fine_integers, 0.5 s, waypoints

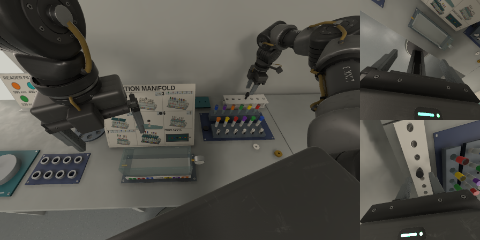R 549 -615 121, 0 0 -100, -94 33 0, 45. L 313 50 381, 0 0 -100, 0 -100 0, 110. Base. Head -21 52. Camera 121 -27 626, 57 -22 -79, -36 -93 0
54933,-61508,12134,-18135,25652,-30,4458,31309,4985,38073,31413,7,-14,11000,0,0,0,-3703,9065

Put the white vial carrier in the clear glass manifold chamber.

54990,-61687,6978,-18114,25652,-29,4458,31285,4963,38081,31413,6,-8,11000,-5,0,3,-3686,9058
